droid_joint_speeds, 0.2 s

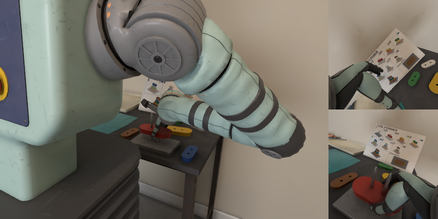R joints 39 46 -63 122 31 -70 116, 418 -48 64, 4 49 -87, 100 -2 4, 49, tips 14 9 104, 18 71 105, 4 69 105. L joints 72 22 -30 95 85 -140 104, 558 52 313, 0 0 -100, -100 0 0, 81, tips 13 10 103, 18 -89 104, 3 -90 105. Torso joints 265. Base. Camera -226 -372 407, 85 40 -34, 44 -90 3

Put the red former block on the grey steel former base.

[-0.11, -0.10, -0.13, -0.28, -0.34, 0.30, -0.03, 0.57, 0.000, 0.000, 0.000, 0.000, 0.000, 0.000, 0.000, 0.000, 0.000, 0.01, 0.00, 0.00, 0.00, 0.02, -0.02, 0.01, 0.00, 0.000, 0.000, 0.000, 0.000, 0.000, 0.000, 0.000, 0.000, 0.000, -0.004, 0.000, 0.000, 0.00]
